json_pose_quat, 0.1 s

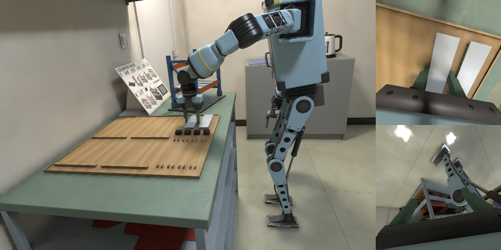R 28 -335 513, 17 52 -83, -77 60 22, 110. L 457 450 868, -1 0 -100, -100 1 1, 43. Base. Camera 196 1519 1271, 24 -90 -36, -97 -22 -10
{"right": {"position": [0.028, -0.335, 0.513], "rotation": [0.193, -0.391, 0.875, 0.213], "gripper": 0.110}, "left": {"position": [0.457, 0.450, 0.868], "rotation": [0.003, 0.702, -0.712, -0.001], "gripper": 0.043}, "base": [0.000, 0.000, 0.000]}

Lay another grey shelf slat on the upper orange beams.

{"left": {"position": [0.457, 0.450, 0.875], "gripper": 0.033}}
